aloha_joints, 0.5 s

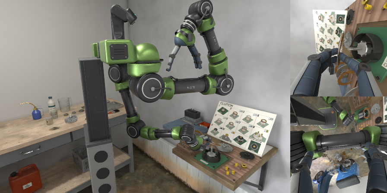R joints 0 79 129 0 112 0, 261 -220 1487, 0 0 -100, 100 0 0, 126, tips 0 -75 146, 12 74 147, -12 74 147. L joints -52 9 95 -31 -90 63, 540 -77 981, 93 25 -27, -26 -7 -96, 0, tips 0 7 143, 12 -7 146, -12 -7 146. Torso joints 681. Base. Camera -168 -888 1576, 33 90 -27, 93 -35 -4
[-0.914, 0.163, 1.666, -0.548, -1.566, 1.102, 0.00, 0.000, 0.007, 0.143, 0.012, -0.007, 0.146, -0.012, -0.007, 0.146, -0.009, 1.386, 2.246, -0.005, 1.954, 0.005, 1.00, 0.000, -0.075, 0.146, 0.012, 0.074, 0.147, -0.012, 0.074, 0.147, 0.681, 0.000, 0.000, 0.000]

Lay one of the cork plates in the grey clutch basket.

[-0.925, 0.156, 1.536, -0.597, -1.451, 1.194, 0.00, 0.000, -0.019, 0.128, 0.012, 0.017, 0.131, -0.012, 0.018, 0.131, -0.009, 1.386, 2.246, -0.005, 1.954, 0.005, 1.00, 0.000, -0.075, 0.146, 0.012, 0.074, 0.147, -0.012, 0.074, 0.147, 0.681, 0.000, 0.000, 0.000]
